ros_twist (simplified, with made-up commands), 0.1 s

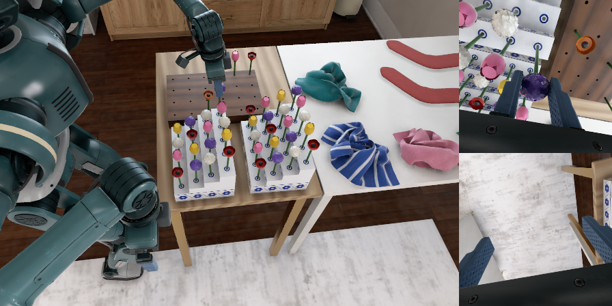R 314 -363 318, 0 0 -100, 0 100 0, 110. L 490 95 248, 14 -1 -99, -1 100 -1, 32. Base. Camera 418 -599 945, 9 55 -83, 99 -11 3

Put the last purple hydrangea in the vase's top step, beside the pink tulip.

right_twist: {linear: {x: 0.000, y: 0.000, z: 0.000}, angular: {x: 0.00, y: 0.00, z: 0.00}}
right_gripper: {position: 0.110}
left_twist: {linear: {x: 0.006, y: 0.007, z: -0.029}, angular: {x: 0.00, y: 0.00, z: 0.00}}
left_gripper: {position: 0.023}
cmd_vel: {linear: {x: 0.000, y: 0.000}, angular: {z: 0.00}}
